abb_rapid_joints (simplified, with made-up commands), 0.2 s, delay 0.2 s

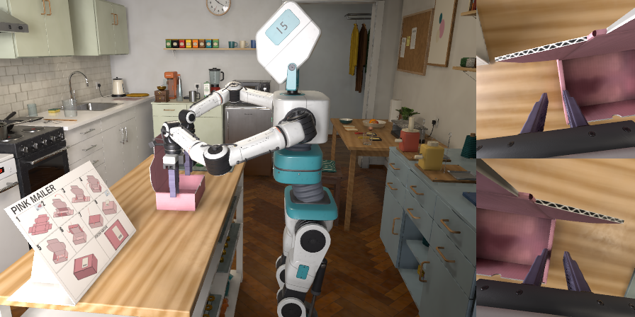R joints 103 24 -117 81 106 -71 51, 528 -137 87, 1 1 -100, 0 -100 -1, 36. L joints 70 25 -66 81 70 -101 50, 528 139 88, 1 -1 -100, -1 -100 1, 36. Torso joints 406. Base. Camera 163 1542 640, 8 -96 -28, -100 -8 0
T_ROB_R: MoveAbsJ [102.7,23.9,-116.6,80.7,105.7,-70.9,51.5], v10, fine, tool0;
T_ROB_R: g_MoveTo 35.8;
T_ROB_L: MoveAbsJ [70.3,25.1,-65.9,81.1,69.7,-101.1,49.9], v10, fine, tool0;
T_ROB_L: g_MoveTo 35.6;
Set_torso [406.1];
Set_base [0.0,0.0,0.0];

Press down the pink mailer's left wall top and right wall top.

T_ROB_R: MoveAbsJ [101.0,23.1,-116.9,78.9,105.4,-70.5,50.7], v40, fine, tool0;
T_ROB_R: g_MoveTo 36.0;
T_ROB_L: MoveAbsJ [69.4,24.5,-66.7,79.4,68.9,-100.0,49.0], v50, fine, tool0;
T_ROB_L: g_MoveTo 35.7;
Set_torso [404.5];
Set_base [0.1,0.1,0.0];
